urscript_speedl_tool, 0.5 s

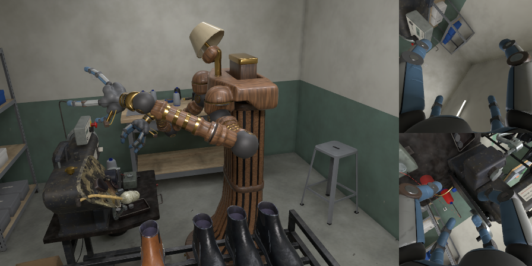R -480 731 1788, -62 62 -48, -48 -79 -38, 102, tips 0 -85 179, 52 0 179, 0 37 179, -52 0 179. L -456 300 1270, -84 0 54, -54 4 -84, 195, tips 0 110 179, 110 0 179, 0 -110 179, -110 0 179. Base. Camera 1823, -1 36 93, 100 4 0

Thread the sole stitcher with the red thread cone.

speedl(in_tool([0.000, 0.000, 0.000, 0.00, 0.00, 0.00]), a=5) # right
rq_move(145) # right
set_thumb([0.000, 0.000, 0.000]) # right
set_index([0.000, 0.000, 0.000]) # right
set_middle([0.000, -0.038, -0.013]) # right
set_ring([0.000, 0.000, 0.000]) # right
speedl(in_tool([-0.001, 0.000, 0.000, 0.00, 0.00, 0.00]), a=5) # left
rq_move(0) # left
set_thumb([0.000, 0.000, 0.000]) # left
set_index([0.000, 0.000, 0.000]) # left
set_middle([0.000, 0.000, 0.000]) # left
set_ring([0.000, 0.000, 0.000]) # left
set_base([0.001, 0.000, 0.000])
